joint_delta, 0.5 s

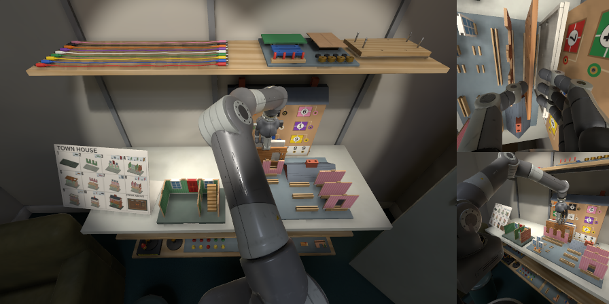R joints -9 57 -53 79 34 70 -56, 706 -260 194, 16 -5 -99, 95 -27 17, 18, tips 0 -22 175, 30 20 178, 0 19 178, -30 20 178. Torso joints 776. Base. Camera 19 132 889, 68 -21 -70, -30 -96 0

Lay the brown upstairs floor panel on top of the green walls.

R500500500503507493504501t500500501i500500500m500501500r500500500 B500500500
